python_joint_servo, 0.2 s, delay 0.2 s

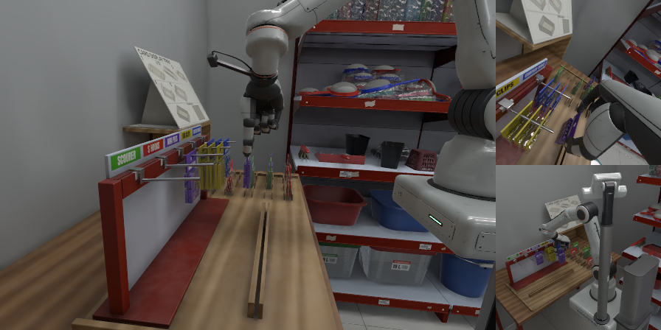R joints -4 15 110 -64 74 99, 587 -99 228, 7 -1 -100, 0 -100 1, 43, tips 21 23 176, 21 109 178, 9 64 89, -14 61 79, -31 59 72. Torso joints 588. Base. Camera 518 644 356, 9 -97 -24, -99 -10 4
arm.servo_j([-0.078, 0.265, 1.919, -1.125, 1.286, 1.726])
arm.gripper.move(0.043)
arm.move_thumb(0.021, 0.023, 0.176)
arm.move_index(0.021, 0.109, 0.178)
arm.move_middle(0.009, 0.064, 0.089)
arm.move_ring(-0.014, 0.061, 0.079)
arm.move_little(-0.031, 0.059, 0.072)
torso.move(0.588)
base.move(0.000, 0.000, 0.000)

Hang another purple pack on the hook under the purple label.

arm.servo_j([-0.276, 0.308, 1.819, -1.103, 1.472, 1.740])
arm.gripper.move(0.027)
arm.move_thumb(0.022, 0.034, 0.175)
arm.move_index(0.022, 0.099, 0.177)
arm.move_middle(0.009, 0.064, 0.090)
arm.move_little(-0.030, 0.059, 0.072)
